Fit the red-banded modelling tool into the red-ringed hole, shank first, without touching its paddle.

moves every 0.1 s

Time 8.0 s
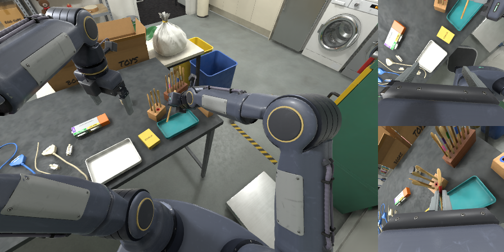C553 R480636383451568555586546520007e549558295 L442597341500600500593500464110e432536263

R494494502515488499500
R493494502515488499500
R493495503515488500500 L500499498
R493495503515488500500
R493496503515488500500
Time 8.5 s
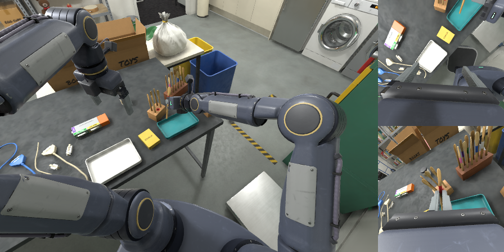C553 R477633385439553559579535550007e560565300 L441597341500600500593500464110e432536263

R492497503515488500500
R492497503515488500500
R492497503515488499500
R492498504515488499500
R492499504515488500500
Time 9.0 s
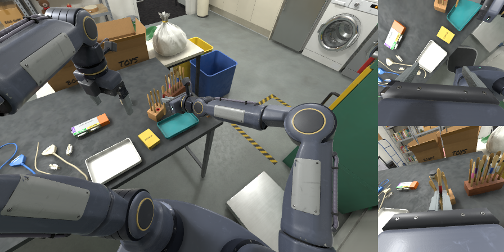C553 R472632388427538557565516574007e572582309 L441597341500600500593500464110e432536263

R492499504515488500500
R492499505512490500500
R493500505509493500500
R493501503
R494501502
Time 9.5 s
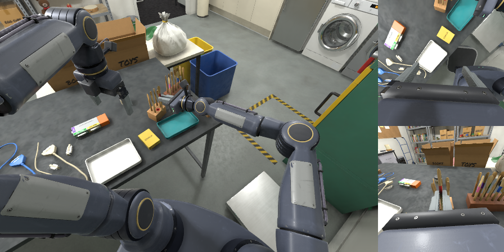C553 R468633391419528551553500585007e577603314 L441597341500600500593500464110e432536263

R495500501
R498500500501500500500
R499499499
hold
hold
hold
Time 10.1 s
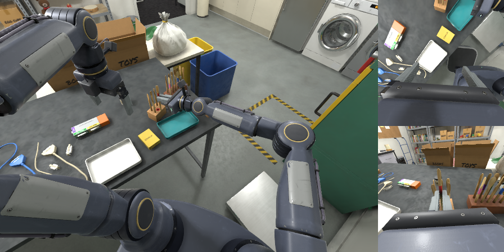C553 R466633392419528551553500585007e575604314 L441597341500600500593500464110e432536263

hold
R497500502
R494501505
R492502506
R492501505
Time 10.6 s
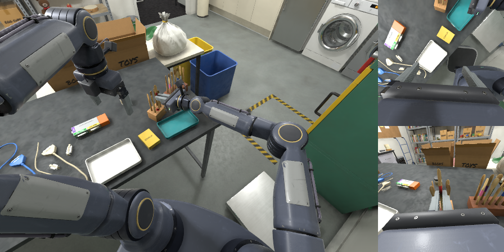C553 R463634394419528551553500585007e572606315 L441597341500600500593500464110e432536263

R493501503
R496501502
R499502501
R500502499
R501503498
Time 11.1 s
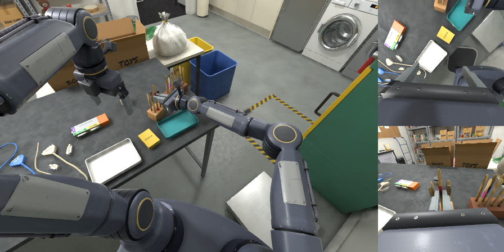C553 R461635395419528551553500585007e569608316 L441597341500600500593500464110e432536263

R501504499
R501504499
R500504499
hold
hold
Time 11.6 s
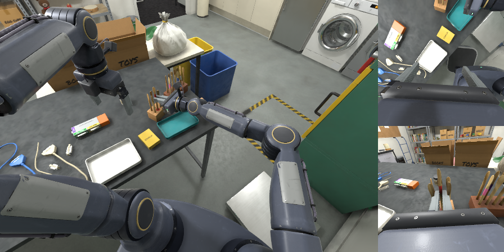C553 R461638395419528551553500585007e569610316 L441597341500600500593500464110e432536263

hold
hold
R501504498
R501510498
R501513499
R501513499
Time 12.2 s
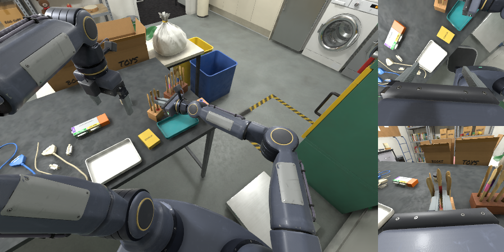C553 R462642395419528551553500585007e570613316 L441597341500600500593500464110e432536263

R500511499
R500509499
R500505499
R501504499
hold
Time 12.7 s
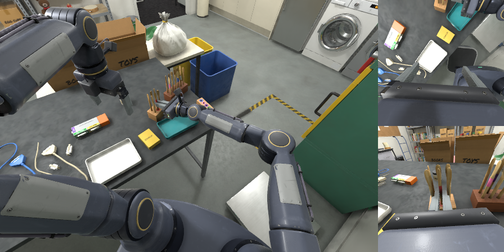C553 R461646395419527551553500585007e569618316 L441597341500600500593500464110e432536263

hold
R501501499499500500510
R501501499499500500506
R500501498500500499500
hold
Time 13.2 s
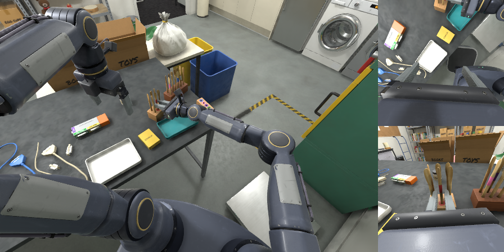C553 R461646395419528551553500585013e569618316 L441597341500600500593500464110e432536263

hold
hold
R504498497
R509498494
R517496489
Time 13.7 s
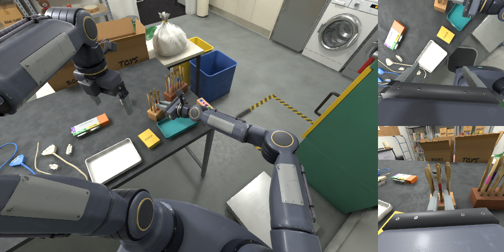C553 R464646394419528551553500585013e571617316 L441597341500600500593500464110e432536263

R525491484
R532484480500500500527
R535476477
R530474480
R521479485
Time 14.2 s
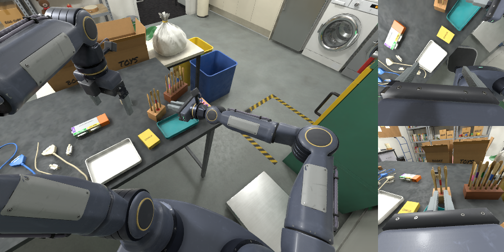C553 R478637385419528552554500584013e588604310 L441597341500600500593500464110e432536263

R512487491
R504494496
hold
hold
hold
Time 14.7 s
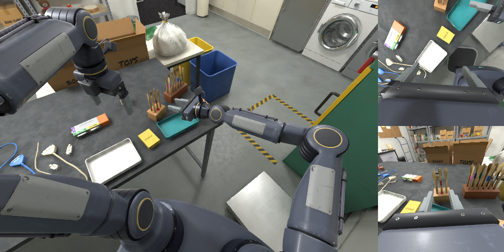C553 R481634382419528551553500585040e591601308 L441597341500600500593500464110e432536263

hold
hold
hold
hold
hold
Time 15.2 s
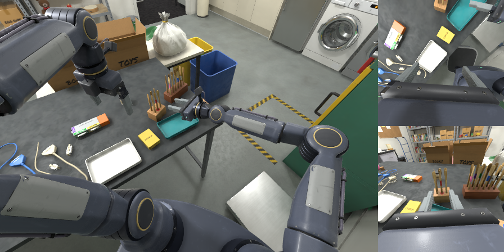C553 R481634382419528551553500585040e591601308 L441597341500600500593500464110e432536263

done
